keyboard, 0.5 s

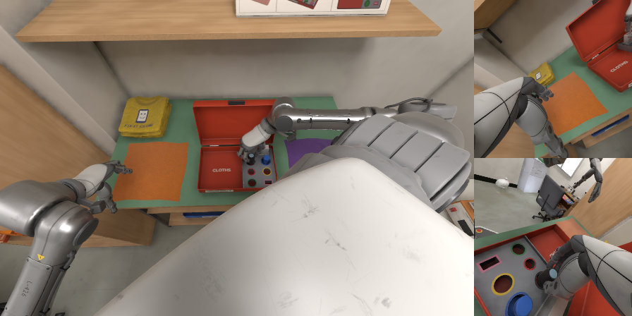R 58 644 384, -1 100 0, -93 -1 -37, 24, tips 15 28 134, 25 68 136, 7 69 135, -11 47 60. L -348 521 195, 0 100 0, 7 0 -100, 104, tips 9 10 133, 25 -112 135, 6 -113 135, -11 -113 131. Base. Head -40 60. Camera 711, 0 86 50, 100 0 0

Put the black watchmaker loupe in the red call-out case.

R> d1 f12 x15 thumb 0 1 0
